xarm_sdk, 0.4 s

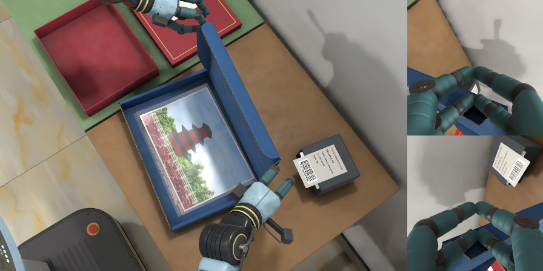R 619 -166 271, 82 24 -51, -49 -14 -86, 0, tips 18 -6 130, 19 7 131, -19 9 131, -19 -4 130. L 680 232 271, 71 -48 -51, 43 -28 86, 0, tips 19 6 130, 19 -8 130, -19 -8 130, -19 5 129. Base. Camera 364 -253 1221, 17 25 -95, 84 -54 1
right.set_servo_cartesian([618.5, -166.2, 270.6, -120.9, 0.2, -73.7])
right.set_gripper_position(0)
right.move_thumb(18.2, -6.0, 130.2)
right.move_index(18.6, 7.0, 130.6)
right.move_middle(-18.6, 9.3, 130.7)
right.move_ring(-18.6, -3.7, 129.5)
left.set_servo_cartesian([680.2, 232.3, 271.0, 120.8, 0.0, 56.2])
left.set_gripper_position(0)
left.move_thumb(18.5, 5.6, 130.3)
left.move_index(18.6, -7.6, 130.1)
left.move_middle(-18.6, -7.7, 130.4)
left.move_ring(-18.6, 5.0, 128.8)
base.move(0.0, 0.0, 0.0)

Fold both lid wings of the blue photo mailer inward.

right.set_servo_cartesian([619.4, -161.3, 270.3, -121.0, 0.2, -72.7])
right.move_thumb(18.2, -3.8, 130.1)
right.move_index(18.6, 3.8, 128.6)
right.move_middle(-18.6, 5.8, 128.8)
right.move_ring(-18.6, -2.3, 128.3)
left.set_servo_cartesian([679.6, 227.3, 270.6, 120.8, 0.1, 55.4])
left.move_thumb(18.5, 4.4, 130.1)
left.move_index(18.6, -3.8, 128.9)
left.move_middle(-18.6, -4.4, 128.8)
left.move_ring(-18.6, 4.1, 128.6)
